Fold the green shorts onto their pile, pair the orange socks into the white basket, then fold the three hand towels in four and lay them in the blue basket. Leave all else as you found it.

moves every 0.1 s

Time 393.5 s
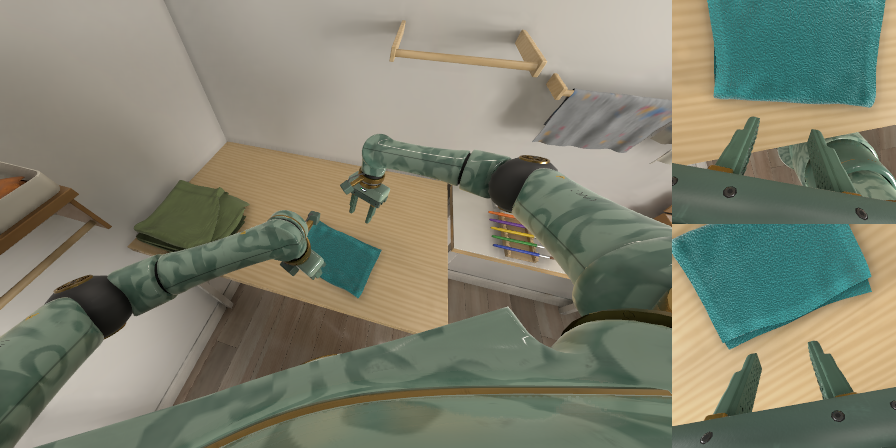C555 R522642352487598484423500563050e580568314 L487642310513598516577500437051e416586269 E486554

R483511489500494500500 L514511509500494500500
R482514488500493500500 L515514510500493500500
R483516488501492500500 L514516510500492500500
R485518490501492500500 L512517508500492500500
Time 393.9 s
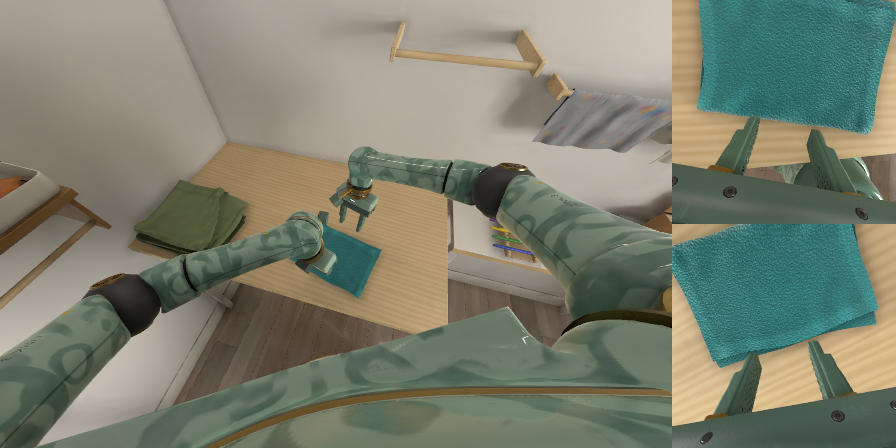C555 R514648347489598483416500555050e574572314 L494648314511598516584500445051e424589271 E486554

R490519493500492500500 L508519506501492500500
R493520495500493500500 L505520504501493500500
R497521497500496500500 L503520501500496500500
R500520500 L500519499
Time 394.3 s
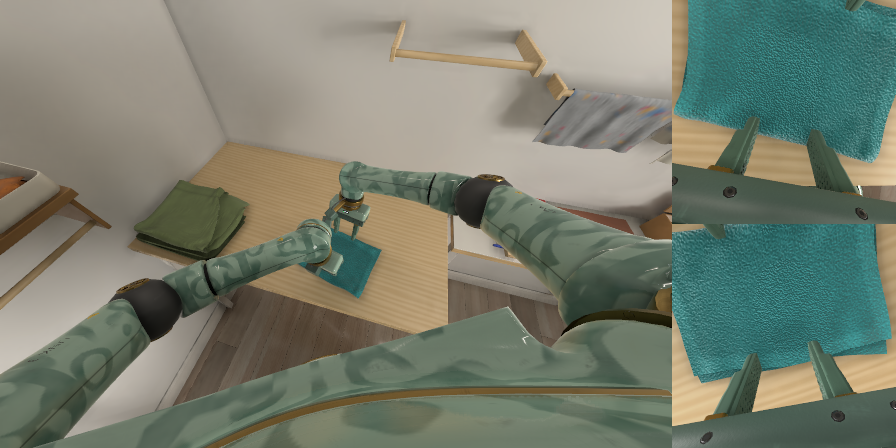C555 R511657345491598482412500547050e568577312 L496657316509598517589500454051e430592270 E486554

R500519500500499500500 L500517499
R499516500 L500515500501500500500
R500513500 L500512500
R500509499 L499508500500500500497
